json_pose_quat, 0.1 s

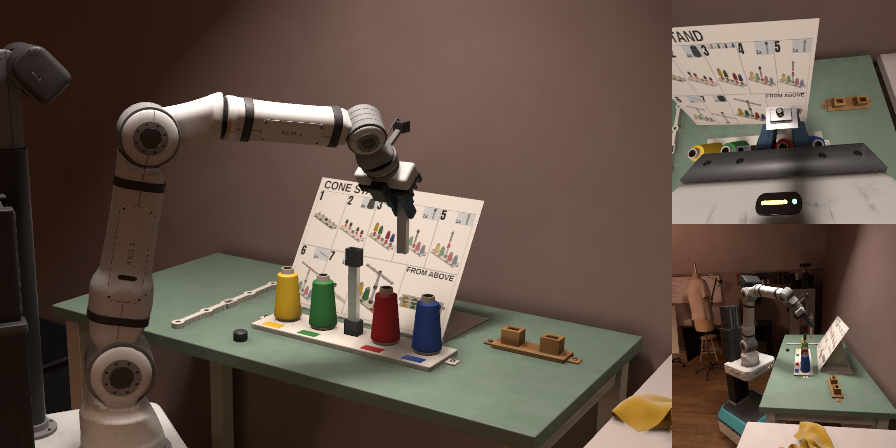R 615 10 270, 56 34 -76, 52 -86 0, 19. Base. Camera -238 -1540 655, 41 89 -23, 91 -42 1
{"arm": {"position": [0.615, 0.010, 0.270], "rotation": [0.093, -0.904, -0.252, -0.334], "gripper": 0.019}, "base": [0.000, 0.000, 0.000]}

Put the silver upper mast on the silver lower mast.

{"arm": {"position": [0.575, 0.039, 0.288], "rotation": [0.095, -0.904, -0.253, -0.332], "gripper": 0.001}}
